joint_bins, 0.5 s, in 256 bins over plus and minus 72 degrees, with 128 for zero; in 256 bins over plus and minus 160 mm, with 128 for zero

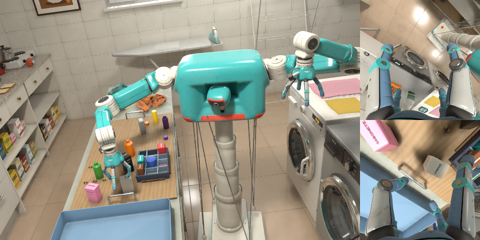R joints 39 69 -34 89 -101 93 106, 456 -458 147, -2 4 -100, -10 99 4, 64, tips 0 -39 123, 92 0 112, 0 38 123, -93 0 112. L joints 76 81 -34 119 -62 115 -25, 328 322 422, 0 0 -100, 0 -100 0, 126, tips 0 73 123, 73 0 123, 0 -73 123, -73 0 123. Torso joints 561. Base. Camera 1526 34 996, -87 -15 -47, -11 99 -12

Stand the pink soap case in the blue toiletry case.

137 126 123 82 127 134 116 130 128 128 128 128 128 128 128 128 128 128 128 128 128 128 128 128 128 128 128 255 128 128 128 128 128 128 128 128 128 128 128 128 128 128 128 128
